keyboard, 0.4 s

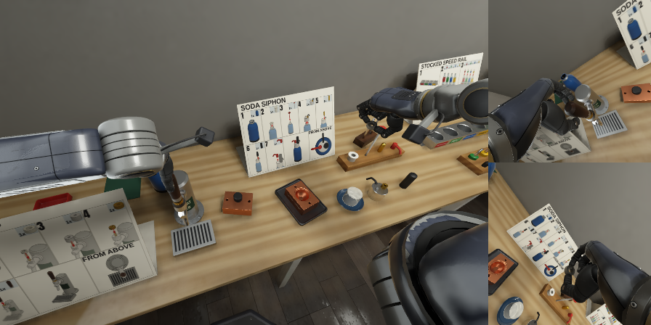R 320 349 428, 11 94 32, -54 -21 82, 9, tips 17 30 106, 18 62 108, 6 45 64, -10 42 58, -22 41 52. L -178 403 303, 0 100 -1, 41 0 -91, 38, tips 15 -21 124, 24 -73 125, 7 -73 125, -10 -40 62, -21 -39 58. Base. Head -17 49. Camera 726, 0 75 66, 100 0 0

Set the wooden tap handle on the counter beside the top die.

R> x3 L> s1 e41 ring 0 0 2
